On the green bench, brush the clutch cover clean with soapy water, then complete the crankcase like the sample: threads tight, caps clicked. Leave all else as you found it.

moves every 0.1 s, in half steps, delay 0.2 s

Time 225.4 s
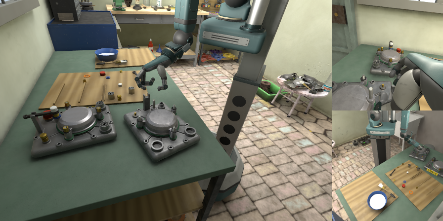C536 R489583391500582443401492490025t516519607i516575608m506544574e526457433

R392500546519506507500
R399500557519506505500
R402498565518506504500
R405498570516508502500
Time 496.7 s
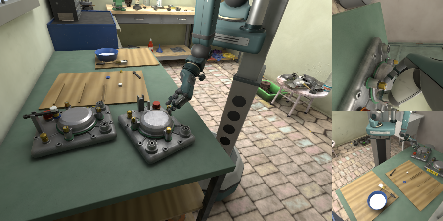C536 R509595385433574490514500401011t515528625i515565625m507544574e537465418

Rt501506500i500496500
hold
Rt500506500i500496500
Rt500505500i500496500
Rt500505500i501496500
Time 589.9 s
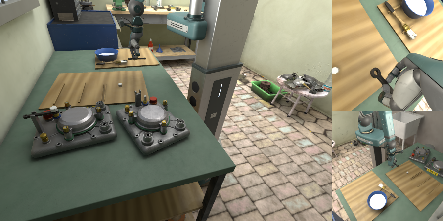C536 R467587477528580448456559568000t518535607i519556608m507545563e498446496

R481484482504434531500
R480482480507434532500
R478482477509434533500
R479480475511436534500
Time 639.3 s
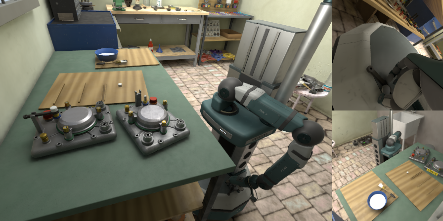C536 R615751397505599509423499564002t517534606i518558608m506543574e640611373

Rt501500499i500499499m500500499
Rt500504499i500498498m500500497
Rt500505499m500500497
Rt500505499i500497499m500500497
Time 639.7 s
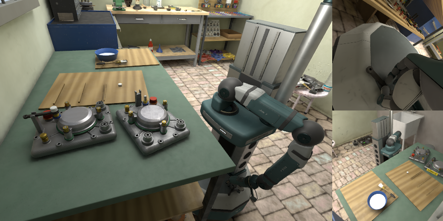C536 R615751397505599509423499564002t518532606i519554608m506543574e640611373

Ri501496498m500500497
Rm500500497
Rm500500497
Rm500500497
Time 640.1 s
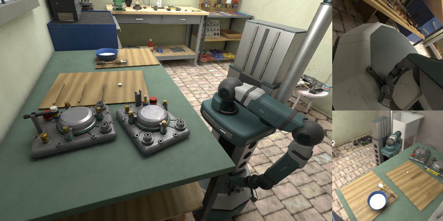C536 R615751397505599509423499564000t518534606i519555608m506544570e640611373

hold
Rm500500497
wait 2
R499498502m500501498
R499496502
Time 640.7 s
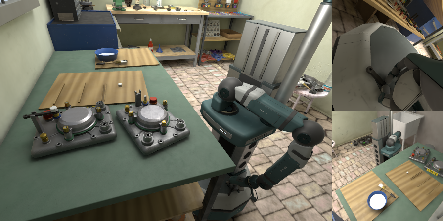C536 R615751397505599509423499564000t518534607i519555608m506544565e640611373

R500492500t500505497
R500488500
R500486500
R500488500
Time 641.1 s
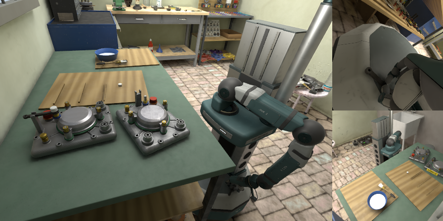C536 R615750397505599509423499564001t518534607i519555608m506545563e641610373

R502490501
hold
R500498500
Rt500502500i500498500
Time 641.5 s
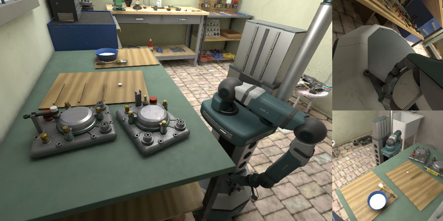C536 R615748397505600508423499564000t518537605i520552606m506545563e641608373

Rt500502502i500499502m500499511
Rt499487502i497517502
R500498500t499481502i497522501
R500496500t499484501i497520500m500500502
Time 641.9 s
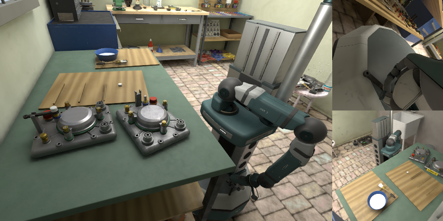C536 R615748397505599509423499564000t518538606i519552607m507543569e641607373

R500494500t500490501m500500501
R499494502t500496500
R499494502t500498499
R502494501
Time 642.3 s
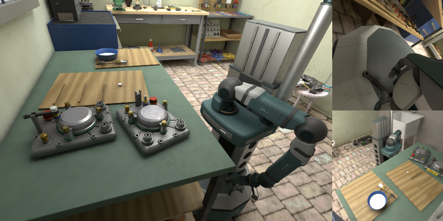C536 R615747397505599509423499564023t517520607i516574608m506543574e641607373

hold
R500496500
R500498500
hold
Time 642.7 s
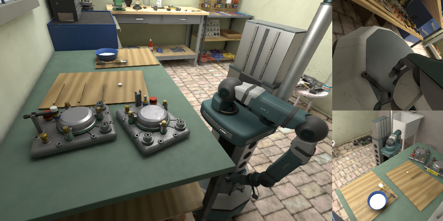C536 R615746397505600509423499564025t517519606i516574608m506543574e641606373

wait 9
Rt511499500i505492504
Ri505489499
Rt510499500i504486494
Rt510499499i502486492
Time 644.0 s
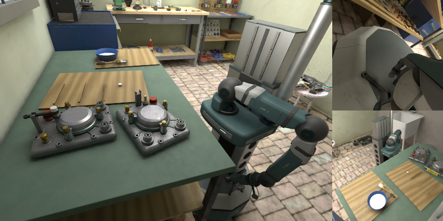C536 R615746397505599509423499564024t519519606i517573609m506543574e641605373

Rt510499499i501487492
Rt510500499i500489491
Rt510500498i499490490
Rt509500498i498491490
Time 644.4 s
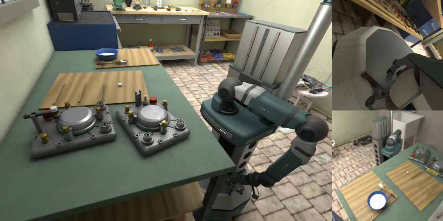C536 R615746397505599509423499564017t534518606i522555602m506543574e641605373

Rt509500497i498492489
Rt509500497i499493490
Rt510501496i500493490
Rt510501496i500493492
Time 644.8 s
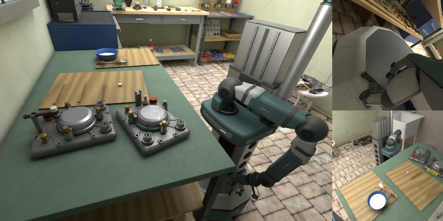C536 R615746397505599509423499564010t545518603i520543589m506543574e641605373

Rt504500498i500494493
Rt510502495
Rt510502495
Rt509502495
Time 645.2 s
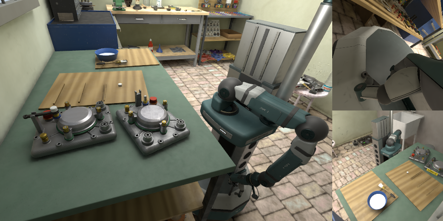C536 R615746397505599509423499564005t557519599i520534578m506543574e641605373

Rt509502494
Rt509502493
Rt509503492
Rt509504491
